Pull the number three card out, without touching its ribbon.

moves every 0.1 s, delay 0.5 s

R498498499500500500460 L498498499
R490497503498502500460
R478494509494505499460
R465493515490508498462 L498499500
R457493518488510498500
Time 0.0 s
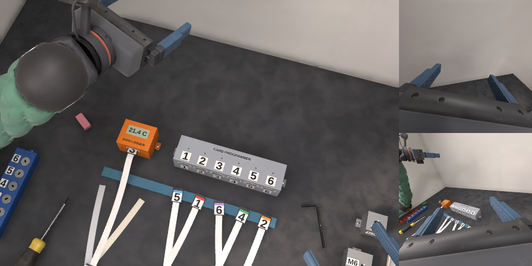C566 R553669284462520591593506537110e594687113 L482637368556530577579509439110e360707318

R452493520488512498500
R500499498500500500500
R498498500 L499497498
R497498501
hold
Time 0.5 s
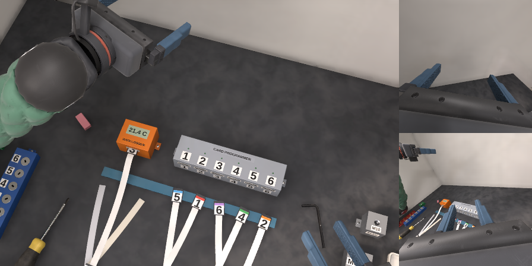C566 R543668288469528591595507530044e595688121 L482637369556530577579509439110e360706318

hold
hold
Re501498502
Re501493502 L498498499
hold
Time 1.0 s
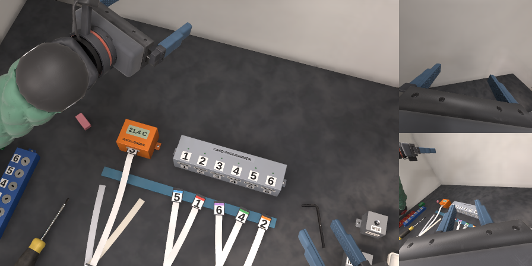C566 R544668288469528591595507530044e596688123 L482637368556530577579510439110e360706318

Re501495503
Re500493502 Le503502499
hold
Re500494502 Le504503500
hold
Re500492502
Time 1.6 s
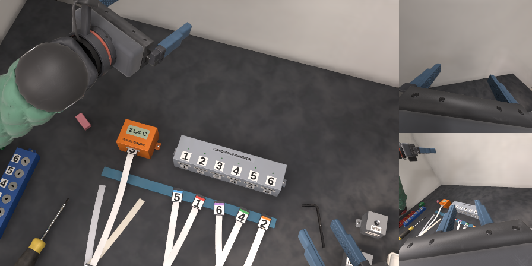C566 R544668288469528591595507530044e596685122 L482637368556530577579510439110e360706318

hold
Re500493502
hold
Re500492502
hold
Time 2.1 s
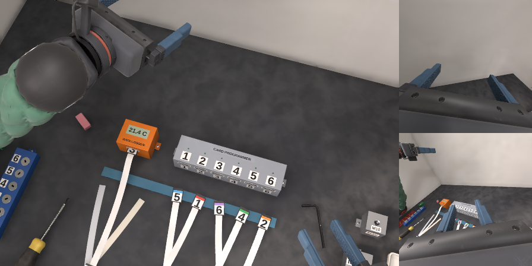C566 R544668288469528591595507530044e595682121 L482637368556530577579510439110e360707318

Re500493502
hold
Re500493503
Re500491503
hold
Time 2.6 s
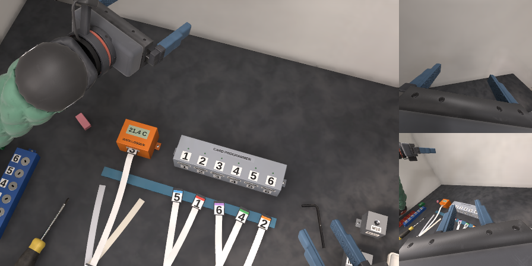C566 R544668288469528591595507530044e595677119 L482637369556530577579510439110e360706318

hold
hold
R491499503499501500500
R483498506498502500500
R475499509497503499500e502487523
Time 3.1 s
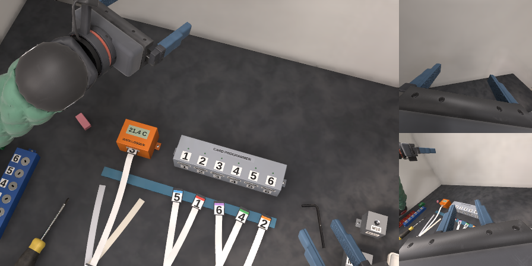C566 R544668288469528591595507530044e595674119 L482637368556530577579510439110e360706318

R473499510497504499500
R468500512497505499500
R465503514496506499500
R462504516495506499500
R457506518495506499500e498481550
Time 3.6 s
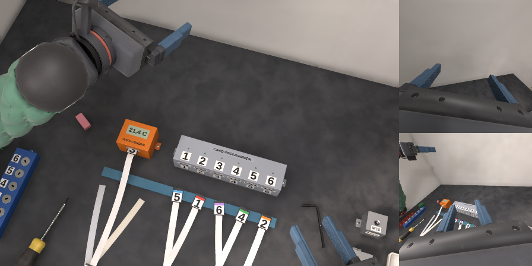C566 R538668291472531591596508527044e595672123 L482637369556530577579510439110e360706318

R454508519495507499500
R452509519495508499500
R450513520494508499500e490484566
R450515521494508499500e485481569
R452517521495509499500e481485570
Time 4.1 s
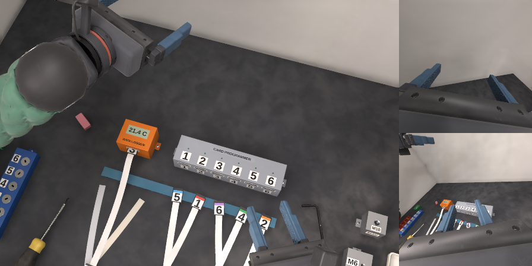C566 R520671299481538591598508517044e595664142 L482637368556530577579510439110e360706318

R452519521495509498500e477488572
R453521521494508498500e474492571
R454523521494508499500e470493569
R456525521495509499500e466495568
R457528521495509498500e464499566 L499498498
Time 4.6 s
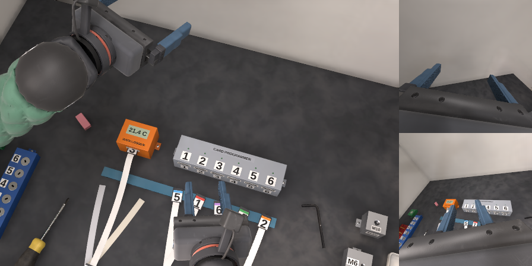C566 R495678310495547588600508502044e589654174 L482637369556530577579509439110e360706318

R459530522495509498500e463504563
R462533522495508499500e460507559
R470533520496508499500
R479531518497507499500
R488526514497505499500
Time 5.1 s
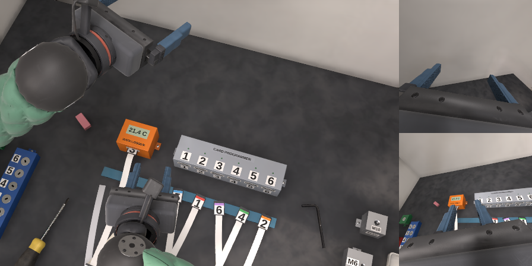C566 R475690320508555583599505487044e577650202 L482637369556530577579509439110e360706318

R495521510498504499500
R499511505
Re497503504
hold
hold
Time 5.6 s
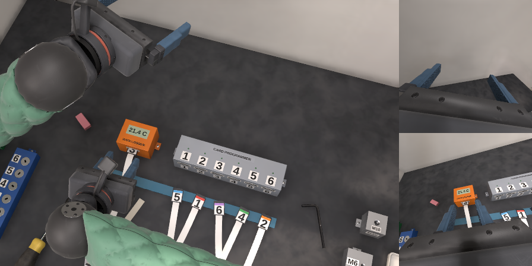C566 R459708331521561577596501473044e558652229 L481637369556530577579509439110e360706318

hold
R500499500
R500498500 L500499499
hold
hold
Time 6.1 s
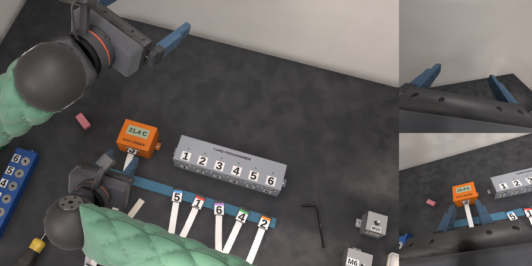C566 R458712333523561575596500471044e555654234 L481637368556530577579509439110e360706318

hold
R500507503
R501517508
R502522511
R502520510
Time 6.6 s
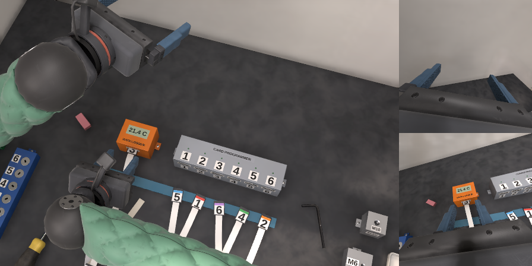C566 R459712334523562575596500471044e555654234 L481637368556530577579509439110e360706318

R502518509e496513507
R502514508e496511506
R501508507
R501506505
hold
R500500500
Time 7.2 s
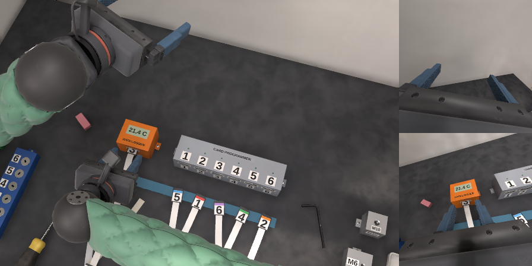C566 R459721338523562575596500471044e554661237 L481637369556530577579509439110e360706318

hold
hold
hold
hold
R499498498
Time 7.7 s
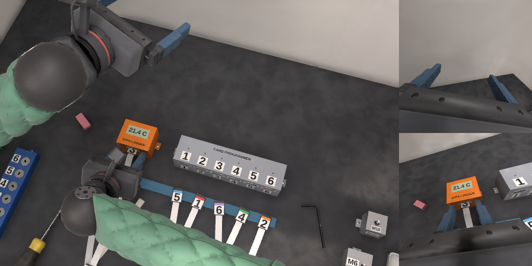C566 R460725342523561575596500471044e553663238 L481637369556530577579509439110e360706318

hold
hold
hold
R499499499500500500471
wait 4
R499498499
R498498496
R497498490500499500490
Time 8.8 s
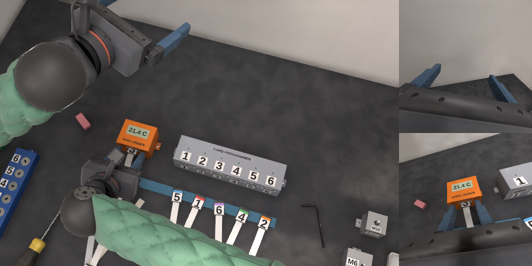C566 R460725341523562575596500470025e553663238 L481637369556530577579509439110e360706318

R495498484
R494498481
R495498485
hold
hold
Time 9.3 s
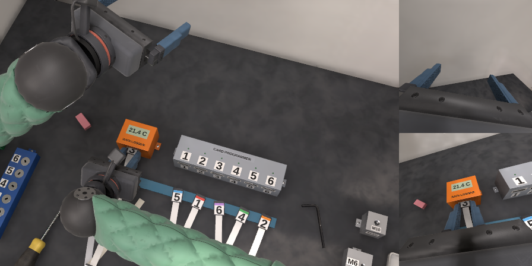C566 R460725340523561575596500471023e553663237 L481637369556530577579509439110e360706318

hold
hold
hold
R500503499494500502500e498500502
R500507499488500504500
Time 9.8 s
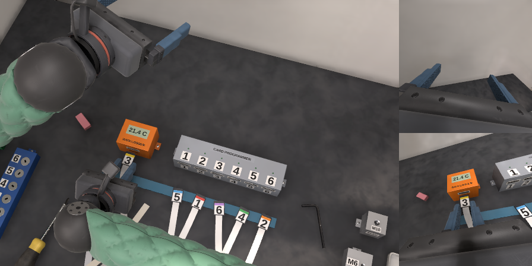C566 R458725335523562575596500471023e554663237 L481637368556530577579509439110e360706318

R499509499485500504500
R500510499485500504500
R500508500487500504500
R500506499490500504500
R499502499494500502500
